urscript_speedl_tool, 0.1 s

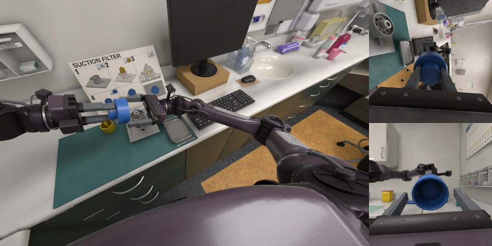R -192 302 283, -81 -35 -47, -48 -8 87, 106. L -231 283 261, 81 36 47, 40 -91 0, 43. Base. Camera 548, 0 79 61, 100 0 0

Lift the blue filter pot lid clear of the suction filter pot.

speedl(in_tool([0.000, 0.000, 0.000, 0.00, 0.00, 0.00]), a=5) # right
rq_move(9) # right
speedl(in_tool([-0.003, 0.002, -0.127, 0.00, 0.00, 0.00]), a=5) # left
rq_move(179) # left
set_base([0.000, 0.000, 0.00])
